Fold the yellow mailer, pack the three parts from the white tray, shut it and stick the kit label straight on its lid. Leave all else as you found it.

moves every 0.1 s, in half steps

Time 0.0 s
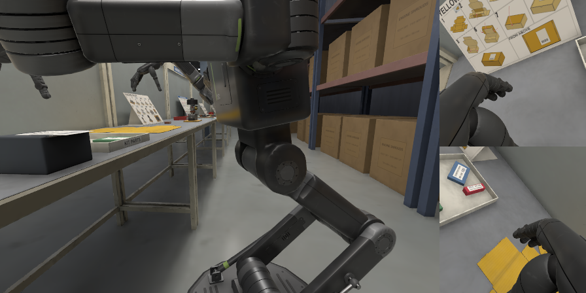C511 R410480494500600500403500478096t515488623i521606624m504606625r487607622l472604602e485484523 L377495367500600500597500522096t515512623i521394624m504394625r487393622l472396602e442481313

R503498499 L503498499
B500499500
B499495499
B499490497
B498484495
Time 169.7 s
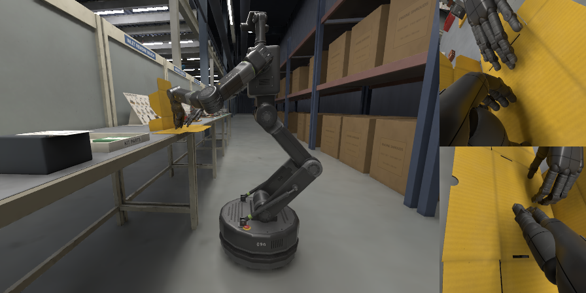C511 R460533599502600504437504423023t555604574i527643597m506643613r482645597l459624584e520473678 L433531559479598504486501401060t515491624i521417625m504415625r487415621l472413609e487495477

R574486537492498504500m499504496 Li500497501
R582492540492498506500m498511490
R587498542489498507500m498511489 Lt500499500i501496501
R587498542489498507500 Li501495501
R587500542489498507500
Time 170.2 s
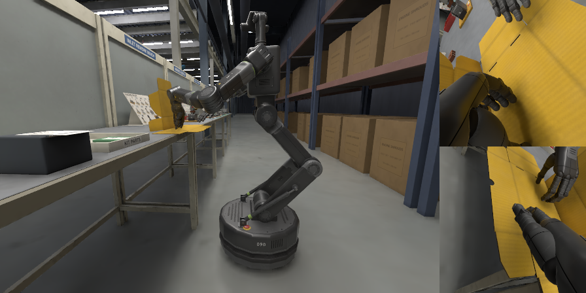C511 R483531610495600495438493422028t555604574i527643597m504653603r482645597l459624584e543466690 L433531559479598505486502401060t515492624i521418625m504415625r487415621l472413609e487496477

R580498537489498507500m500501499 Lt500498500i501494501
R551498523492500504500 Lt500499500
Li501493500
Li501492500
hold
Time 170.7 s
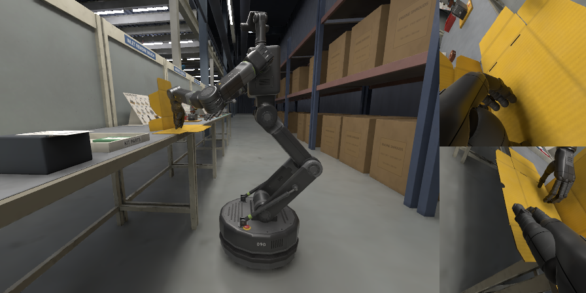C511 R492531614493599490439488422029t555604574i527643597m504653602r482645597l459624584e556458693 L433531559479598505486502401059t515491624i520417625m504415625r487415621l472413609e487496477

Li502492500
R497500501 Lt500501500i502491500
Rt511494501m500493507r501493507l502496504
Rt503494503m500486513r503487512l505492509
Rt504494503m500486512r504487512l506493508 Li502491500
Rt505492503m499485511r502486511l502491508 Li502490500
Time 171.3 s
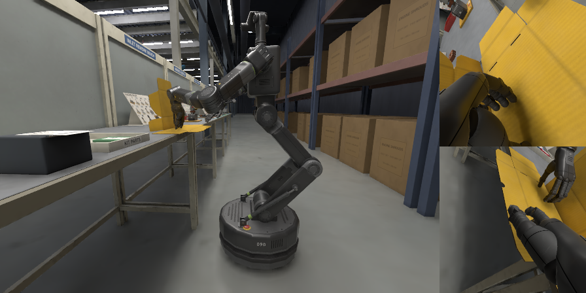C511 R492531614493599490439488422028t560599577i527643597m504640615r486632609l465615594e556458693 L432531559479598505486502401060t515491624i521417625m504415625r487415621l472413609e487496477

Rt503493500m499484510r499485509l497488509
Rt502493499m497484509r496484509l493487509
Rt501493498m498483508r495484507l494486507
Rt494495498m500483506r497483506l495485506 Li501489500
Rt490496499m502483505r499483505l496485505
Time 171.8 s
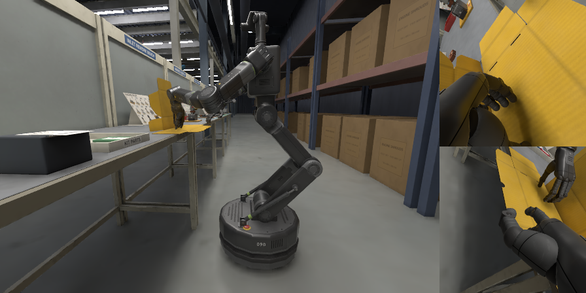C511 R492531614493599490439488422025t560589576i527643597m502613628r481607622l457594606e556458693 L432531559479598505486502401060t515491624i521417625m504415625r487415621l472413609e487496477

Rt489497501m502483504r501483504l499485504
Rt493498503m501483503r502483503l502486503
Rt496498503m501482502r503483501l504487502
Rt497499503m501482500r503483500l505487501 Li501489499
Rm501483499r502484499l505487500
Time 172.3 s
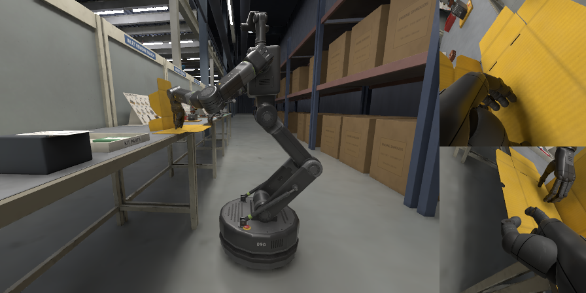C511 R492531614493599490439488422014t549586579i527643597m504586631r484580625l460572610e556458693 L432531558479598505486502401060t515491624i521416625m504415625r487415621l472413609e487496477

Rm500483498r502484498l505487499
Rt499499501m500483497r502484497l505487498
R496500501t498499501m500484496r502485496l505489497 Li502492500
Rt498499502m500484495r502485495l504489496 Li502493500
Rm500485494r502486494l504489496
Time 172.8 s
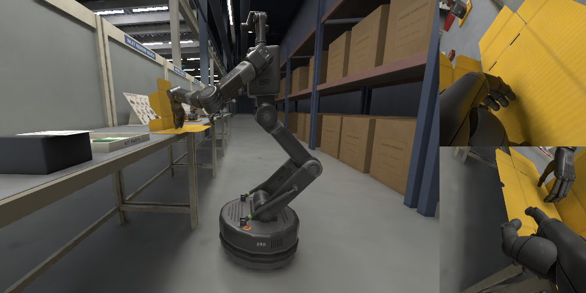C511 R492531615493599490439488422003t547585581i527643597m504562626r487558620l466555607e556458693 L432531559479598504486501401062t515491624i521413625m504415625r487415621l472413609e487496477

R496500499t499500501m500485493r502486493l503490495 Li502494500
Rm501486492r502487492l503491494 Lt500500501i502495501
Rm501487491r502487491l503491494
R501510490494500504500m500487490r502488490l504491493 Li501496501
R510524470485498512500t501500499m500488490r502489490l504491492 Li501496500
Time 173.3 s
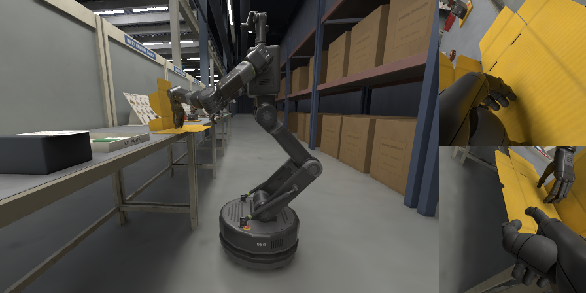C511 R492533613491599488439485422000t546585582i527643597m505538612r490535606l474538597e556459693 L433531559479598504486501401062t515492625i521413626m504415625r487415621l472413609e487496477

R517536455477498518500t502501498m500489489r501490489l504491492 Lt500493500i500502500m500502500
R519540449475498519500t503501498m500490488r501491489l503492491 Lt501485499i500507500m500504500
R518540451475498519500t503501498m500493490r501492489l503493491 Lt502476496i500512499m500506499
R516536453478498516500t501499500m500496492r501495491l502495492 Li500512499
R515534456480500515500t493497505m500499494r500498493l501496493 Lt501492499i500509500m500501500
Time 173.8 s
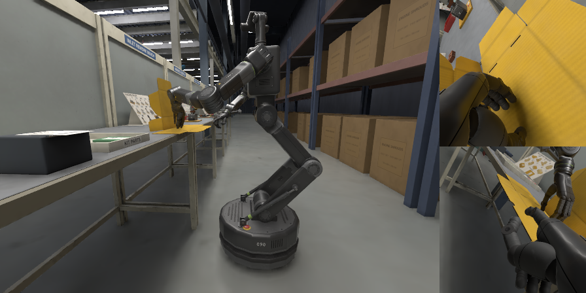C511 R496542600476591467445460427000t549585580i527643597m505526596r492523590l478527583e560471691 L433531560479598505486502401036t516470622i520418625m504421624r487415621l472413609e487496477

R505536453485502512500t489497507m500500495r500500495l499498494 Lt499515502i501503500m500499501r500505500l500503500
R498540451491504508500t488498506m500500495r500500495l499499495 Lt499521503i501498501m500494501r500501500l500500499
R491542446494504506500t488499504m500500495r500500495l499500495 Lt499518501i501497500r500499500l500499500
R491542446496506505500m500500495r500501495l499500495 Lt500517501
R491542446497506503500m500501495r500501495l499500495 Lt501513500i501498501
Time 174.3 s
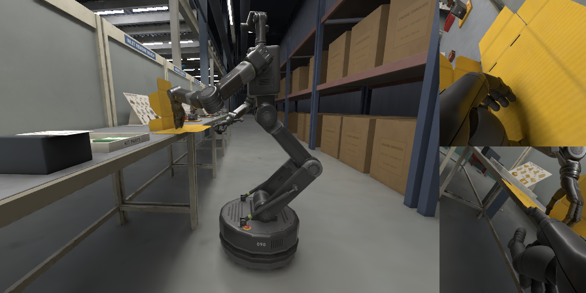C511 R496551589469587462446451432000t533583588i527643597m505526589r492523582l477525575e566491680 L433531559479598504486501401057t514487624i520415625m504416625r487415621l472412609e487496477

R489540446497504503500m500501495r500501496l499500496 Lt502511500
R475524454497502503500m500501495r500501495l499501496 Li502499501
R463508460m500501495r500501495l500501496 Lt500499500
R455498466m500502496r500502496l500501496 Lt500495500
R456496466m500502496r500502496l500501496 Lt500494500
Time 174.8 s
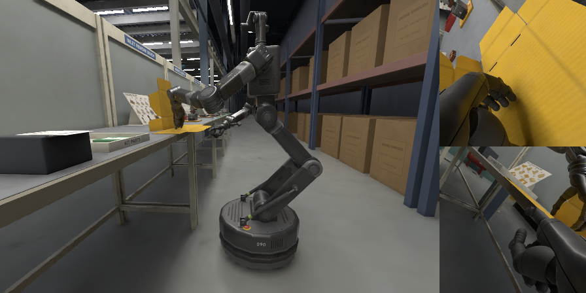C511 R488556576467586460445448434000t531583588i527643597m505528580r492525574l475526568e563504670 L433531559479598505486502401065t515495624i521414625m504415625r487415621l472413609e487496477

R463490471m500502496r500502496l500502496e461516485 Lt500494500i502501500
R470480477501500498500m500502496r499502496l500502497 Lt500494500
R480464489503500497500m500502496r499502496l500502497
R488450498506500494500m500502496r499502496l500502497 Lt500494500
R488438504511502491500m500502496r500503496l500502496 Li501502501
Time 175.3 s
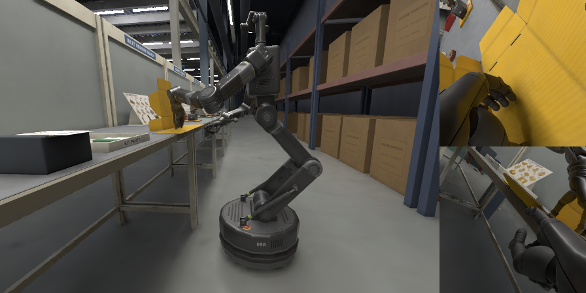C511 R483549573470588463443452433000t531583588i527643597m505532574r491529568l475530562e555505669 L432531559479598505486502401061t514491624i521414625m504415625r487415621l472413609e487496477

R483430507517504487500m500503496r500503496l500502497
R477428507523508482500m500503496r500503497l500503497 Li501502501
R472428509527510477500m500503496r500503497l500503497
R465434509527510475500m500503497r500503497l500503497
R458444511528510473500m500503497r500503497l500503498 Lt501499501
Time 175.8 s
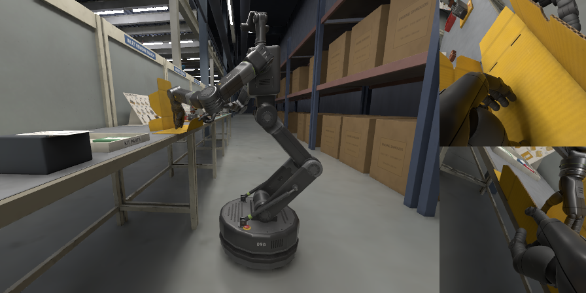C511 R477533576483597483432476431000t531583588i528643597m505536568r491534562l476534557e541501670 L433531559479598505486502401059t514489624i521415626m504415625r487415621l472413609e487496477

R453456509529506472500m500503497r499503497l500503498 Lt501500501
R451464509529504470500i497501500m500503497r499503497l500503498
R451474509529504470500i492501500l500503498 Lt502501500i501502500
R451480509529502472500i488501500l501501499
R453490508526502473500i488503497 Lt502502500
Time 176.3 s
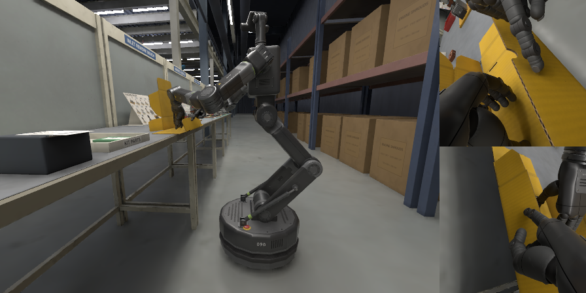C511 R467525578506600507429509430000t531583588i527642599m505540564r490537559l476538554e516495661 L433531559478598504486501401059t514489625i521415625m504415625r487415621l472413609e486496477

R458500507523504474500i488503495 Lt502502500
R466512506516504482500i491504493
R473520506510504489500i495504494 Lt502503500i501503501
R479526506i500505494
R482530504i503504494
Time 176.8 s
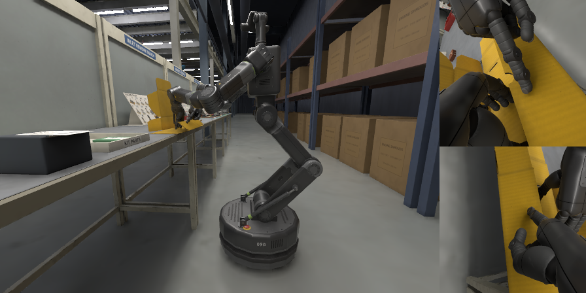C511 R462526579515598515431521431000t531583588i525647592m505540564r490537559l477537554e508492655 L432531559478597504486501401060t515492625i519417626m504415625r487415621l472413609e486496477

R486526504i505504494 Lt502501500i503501500
Ri504502497
Ri499496505 Lt501500500i504499500
Ri492494509 Li504499500
Ri487492511 Li504498501
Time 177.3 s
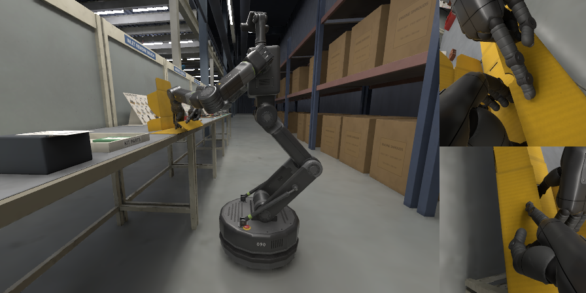C511 R461527579514598513431520431000t531583588i533648590m505540564r490537559l477537554e509492655 L432531559478597504487501401060t516491624i520417625m504415625r487415621l472413609e486496477

Ri487494509
R496516505509504492500i487495506 Li504499501
Ri488497503 Li504499500
Ri488499502
R499510508506508494500i488501499
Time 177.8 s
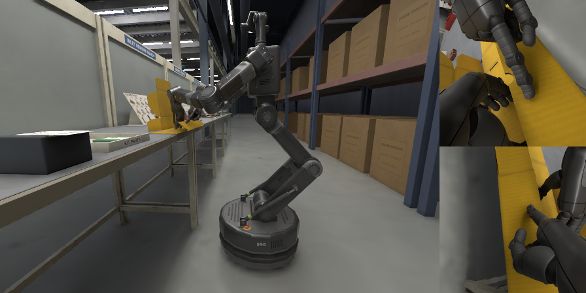C511 R461527578514598514431519430000t531583588i528649590m505540564r490537559l477537554e508492655 L432531559478597504487501401061t516491624i521416625m504415625r487415621l472413609e487496477

R512490502503510499500i488501497 Lt500501500
R522480497496512507500i489498501e512500515
R532490494484510516500i493499501e539510530 Li503499501
R540510494478506522500i503502497 Lt499500500
R544524494474504527500i511504494
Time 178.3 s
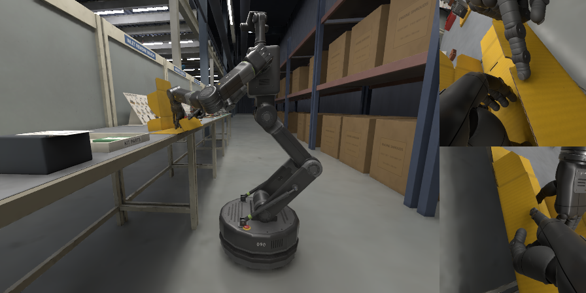C511 R467525577503600503427505432000t531583588i519647592m505540564r490537559l477537554e516494661 L432531559478598504487501401061t516492624i522416625m504415625r487415621l472413609e486496477

R547532492473502529500i513503494
R546540490473496529500i513503494
R544536500477492524500i508502496 Li502498500
R540518526485488514500i499499502 Lt499499500
R533492553494486504500i493496506 Li502497500
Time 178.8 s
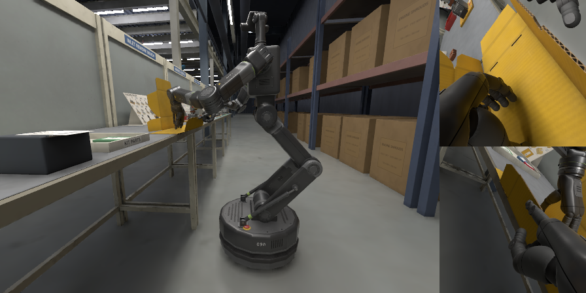C511 R479533578482597482433474430000t531583588i533649589m505540564r490537559l477537554e539498671 L432531559478598504487502401061t515491624i521416625m504415625r487415621l472413609e487496477

R525470576504486495500i492496507
R521458589510486491500i495496505 L503518497
R516452598512484489500i498497504 Lt499499500
R509454598512484489500
R496458600512486489500i500499501
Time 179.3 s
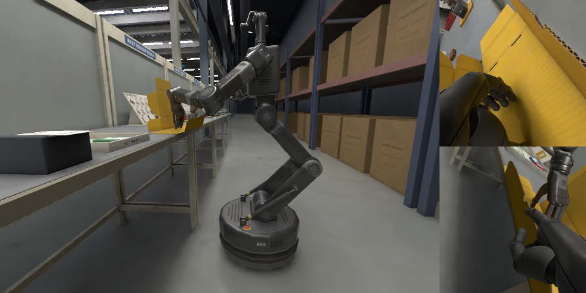C511 R484522602490599488442485420000t531583588i527644597m505540564r490537559l477537554e547473688 L432531559478598504487502401061t515491624i521416625m504415625r487415621l472413609e487496477

R487460603514486490500 Li502497501
R482460604514486490500
R482460604512484489500
R485460602512484489500
R488466587511486493500 Lt501500500
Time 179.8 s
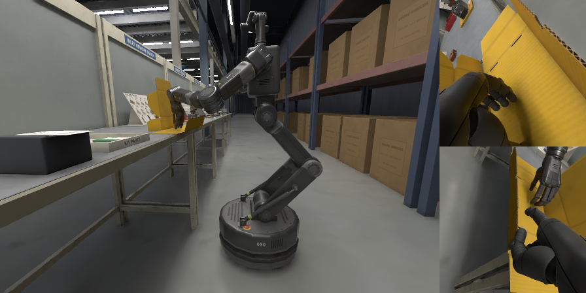C511 R480512629499600498452498412000t531583588i527643597m505540564r490537559l477537554e554458693 L432531559478598505486502401060t514491624i521416626m504415625r487415621l472413609e487496477

R493480546
Li502496500
R499500497501500498500
Li502495500
R496498501
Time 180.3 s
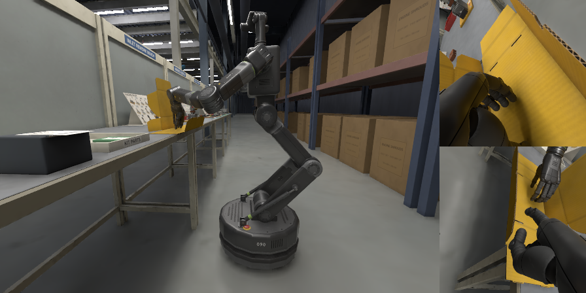C511 R480510633500600500454500411000t531583588i527643597m505540564r490537559l477537554e555457693 L432531559478598505486502401060t515491624i521416625m504415625r487415621l472413609e487496477

R471490524510500495500 Lt501501500
R442478552520500490500
R421472571525500487500
R418470576526500486500
R415484564521502488500
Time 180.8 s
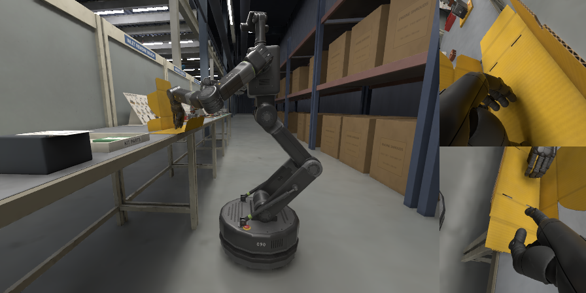C511 R464505648509598517455519413000t531583588i527643597m505540564r490537559l477537554e541461690 L432531559479598505486502401060t515491624i521416625m504415625r487415621l472413609e487496477

R412502549513502494500e420508473 Li502495501
R408528530503502499500
R402546516494504504500
R403560506489504507500
R404564502489504509500 Li502494500
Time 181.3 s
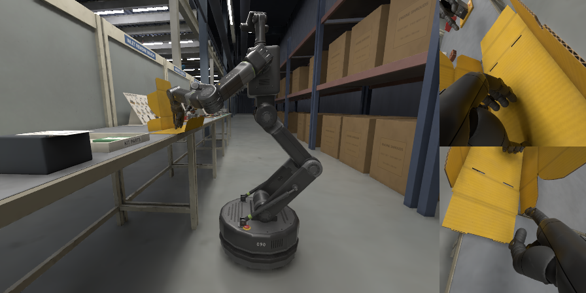C511 R443513654510598515452517414000t531583588i527643597m505540564r490537559l477537554e522466682 L432531559479598505486502401060t515491624i521416626m504415625r487415621l472413609e487496477

R416572487
R432582464
R451582446
R468572437501500503500 Lt499500500
R498546449
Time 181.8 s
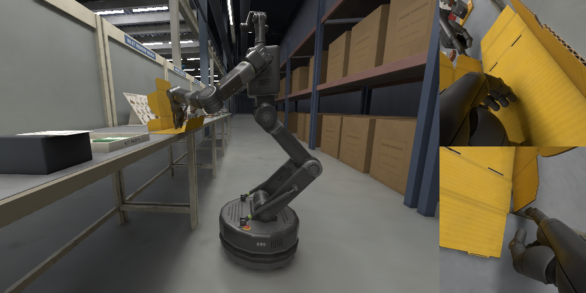C511 R426533643508599511451514414000t531583588i527643597m505540564r490537559l477537554e508475668 L432531559479598505486502401060t515491624i521415626m504415625r487415621l472413609e487496477

R525522470
R544504489
R554498491e546498539
R561496481e550494540
R566496465i500501500
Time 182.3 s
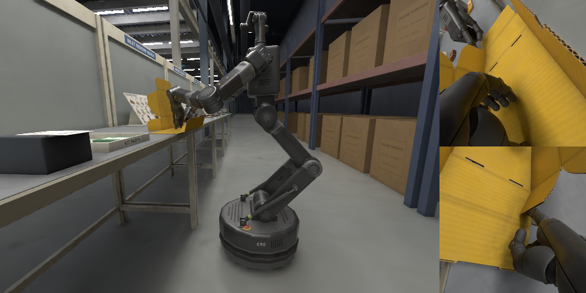C511 R439534638507599512451513414000t531583588i526643597m505540564r490537559l477537554e517477675 L432531559479598505486502401061t515491624i521415626m504415625r487415621l472413609e487496477

R560498448i501501500
R544498437i502500500 Li501494500
R523494425i504500500
R505492422i506504494
R490490423500506500500i505504494
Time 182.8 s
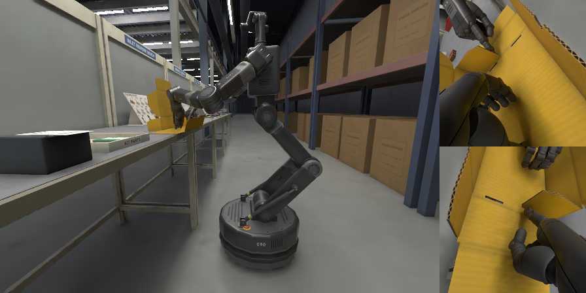C511 R447533621507599512450514414000t531583588i529644597m505540564r490537559l477537554e520478676 L432531559479598505486502401061t514491624i521415625m504415625r487415621l472413609e487496477

R482490428500516500500i503504494 Lt501501501
R481492437499528502500i499504494
R484498448499536502500i495505494
R477504456498536499500i491505493 Li502494499
R468506464498534499500i490505493
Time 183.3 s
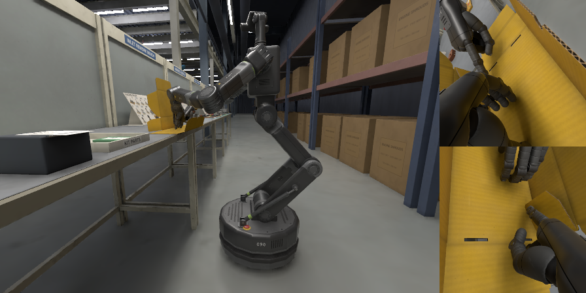C511 R442533606510599509430513430000t531583588i525647593m505540564r490537559l477537554e514481669 L432531559478598504486501401061t514491625i521415625m504415625r487415621l472413609e486496477

R498500487500524500500i492504493e497500497
R544490513i498504493e533488534 Lt502502499
R564486541i504501497 Li502497501
R562490561i511495506 Li502498501
R538496576i510491512
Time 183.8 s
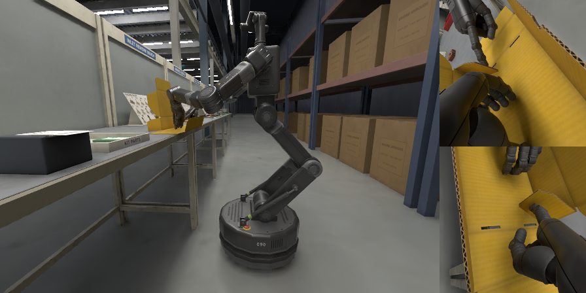C511 R452531614510599509425513436000t531583588i528647591m505540564r490537559l477537554e521479676 L432531559478598504486501401063t515492624i521413625m504415625r487415621l472413609e486496477

R519500582i503494509 Lt501500500i502498501
R508474570i498497504 Li502499501
R505436554i496500500
R505406542
R507402536 Lt501499501
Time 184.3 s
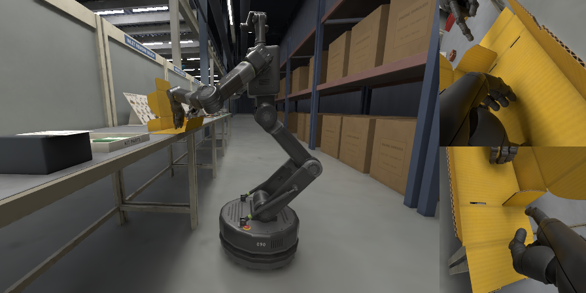C511 R454518630510599508425513436000t531583588i527643597m505540564r490537559l477537554e531471684 L432531559479598505486502401063t515492624i521414625m504415625r487415621l472413609e487496477

R505432523 Li502499501
R501470509 Lt501498500
hold
Li502499500
hold
Lt500499500i501500500
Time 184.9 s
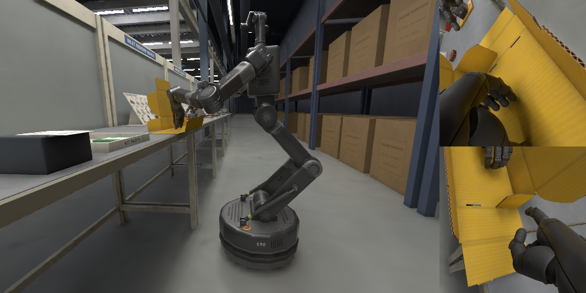C511 R455512632510599508425513436000t531583588i527643597m505540564r490537559l477537554e532467686 L432531559479598505486502401061t516491624i521414626m504415625r487415621l472413609e487496477

hold
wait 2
L499506497t500504501i502496500m500495500r500496500l500496499
L494490498t500511501i502489500m500490500r500490500l500491497
L496466499496502501500t500517500i502485500m500485500r500485500l500488495
R501496498 L503442499498500499500t500517498i500482498m500483500r500484500l500488494
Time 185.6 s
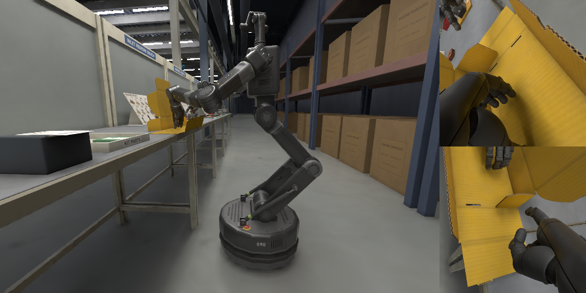C511 R454512632510599508425513436000t531583588i527643597m505540564r490537559l477537554e532467686 L431530559479598503486500401075t515498625i522407626m504408626r487408622l472406608e485494477

L515428494497488497500t500512497i499488497m500487499l500493497
L526430492492474491500i498494498r500492499l500495497
L530430491491468490500l499495497
L532434492491464489500
L530442493491464489500i500501500
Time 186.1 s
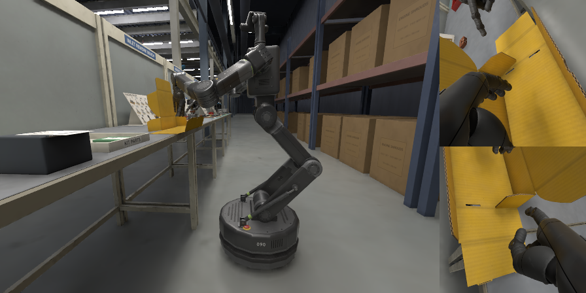C511 R454511632510599508425513436000t531583588i527643597m505540564r490537559l477537554e532467686 L437512557486599494506495400096t515513622i521392623m504393625r487392621l472395602e482489475

L528452492491464489500
L523470493491464489500
L521490494492464487500
L519502494492464487500
L517504493491464489500
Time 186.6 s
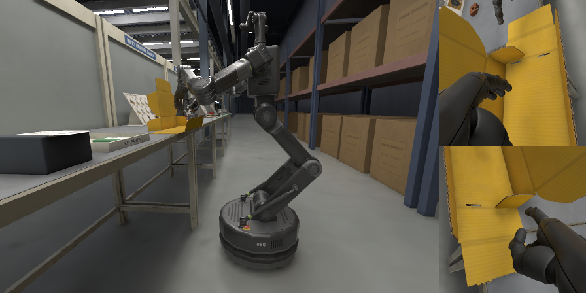C511 R454512632510599508425513436000t531583588i527643597m505540564r490537559l477537554e532467686 L443506556500599484537485408096t515514622i521393623m504393625r487392621l472395602e480486477

L517504493491464490500
L519502494491464489500
L517502493491464489500
L517504493491464489500
L518504491491466489500e495494509
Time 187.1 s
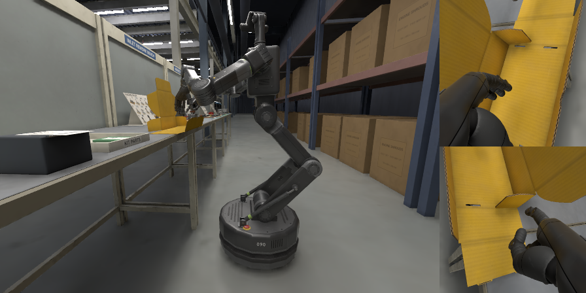C511 R454512632510599508425513436000t531583588i527643597m505540564r490537559l477537554e532467686 L448507554516596479562473426096t515514622i521393623m504393625r487392621l472395602e479487480

L518504491491466489500e491484503
L518502491491464489500e488476498
L518504491491466489500e488478498
L511500493494478494500e492484499
hold
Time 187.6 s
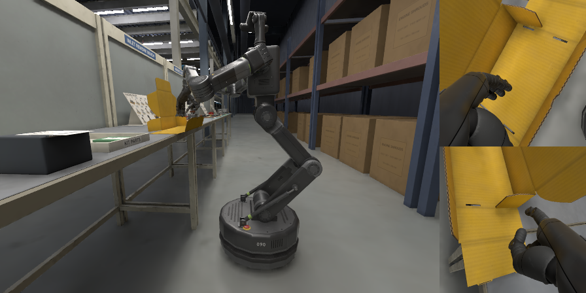C511 R454512632510599508425513436000t531583588i527643597m505540564r490537559l477537554e532467686 L452508553531593478576463448096t515514622i521393623m504393625r487392621l472395602e477483480

hold
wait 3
L501500496
hold
hold
L503498497
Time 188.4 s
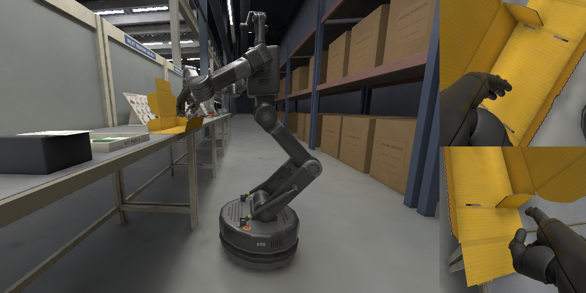C511 R454512632510599508425513436000t531583588i527643597m505540564r490537559l477537554e532467686 L452508552531593478577462449096t515514622i521393623m504393625r487392621l472395602e477482480

hold
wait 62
Lt500498501
Lt499508497
Lt499511495
Lt499510496
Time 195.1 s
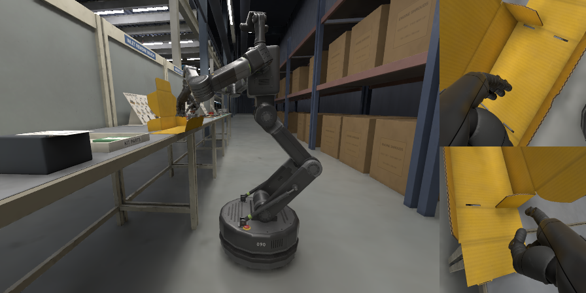C511 R454512632510599508425513436000t531583588i527643597m505540564r490537559l477537554e532467686 L452508552531593478577462449096t514519620i521393623m504393625r487392621l472395602e477483480

hold
hold
hold
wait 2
L501540498
L501578498
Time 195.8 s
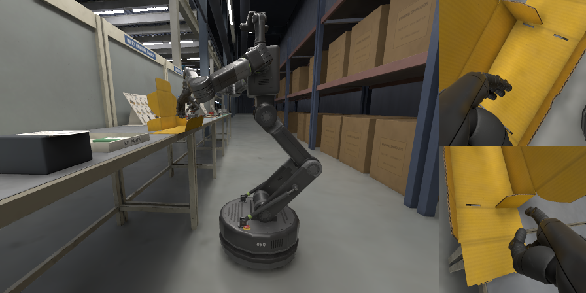C511 R454512632510599508425513436000t531583588i527643597m505540564r490537559l477537554e532467686 L452514552531592478577462449096t514523618i521393623m504393625r487392621l472395601e478484479

L499590497
L494572498
L492554499
L494538500
L499522497
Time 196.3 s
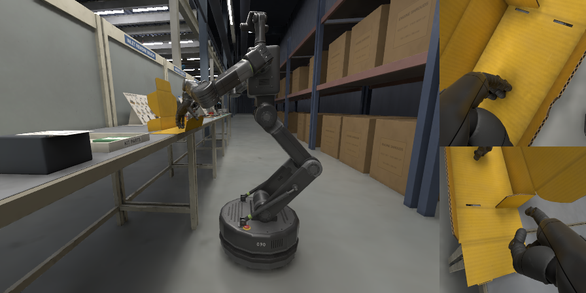C511 R455511632510599508425513436000t531583588i527643597m505540564r490537559l477537554e532467686 L450527553530593479577464448096t514525618i521394623m504398624r487392621l472395601e482490478

hold
L502518494t500498500
Lt500496501
Lt500492503
Lt500491504
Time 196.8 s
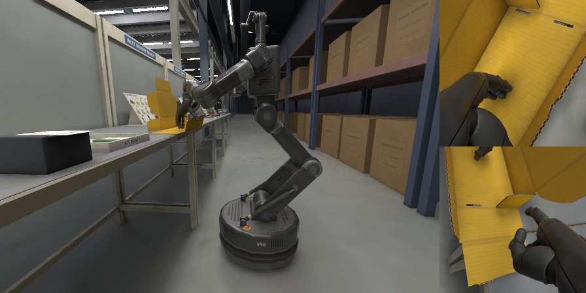C511 R455511632510599508425513436000t531583588i527643597m505540564r490537559l477537554e532467686 L450527553529594480578465448096t515522619i521394624m504399624r487392621l472395601e482490478

hold
Li500499500
hold
hold
hold
hold
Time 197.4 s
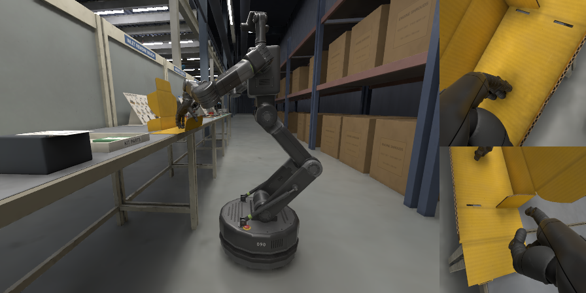C511 R455511632510599508425513436000t531583588i527643597m505540564r490537559l477537554e532467686 L450527553529594480578465448096t515516621i521394624m504398624r487392621l472395601e482490478

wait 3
Lt502479504
Lt502478504
hold
Lt501489501
Lt501490500
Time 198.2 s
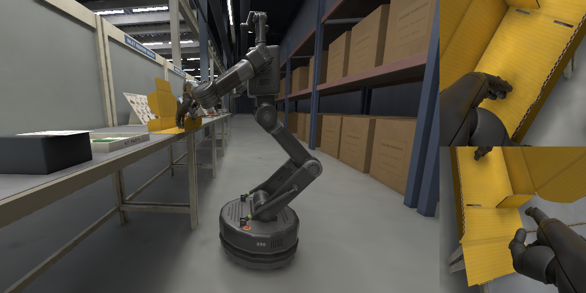C511 R455511632510599508425513436000t531583588i527643597m505540564r490537559l477537554e532467686 L450527553528594480578465448084t517496625i521395624m504399624r487392621l472395601e482491478

Lt502489499
Lt502488499
hold
hold
hold
